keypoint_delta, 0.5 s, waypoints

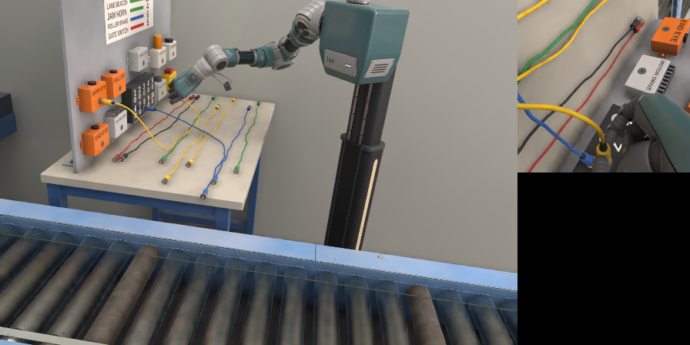R -268 514 1641, -60 63 50, -41 30 -86, 3, tips 19 35 107, 18 60 108, 7 45 63, -10 42 56, -22 42 51. Base. Camera 1486, 4 43 90, 100 -9 0

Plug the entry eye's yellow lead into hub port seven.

R458520495459500445474498450t504529476i507471476m500500500r500500500l501499501
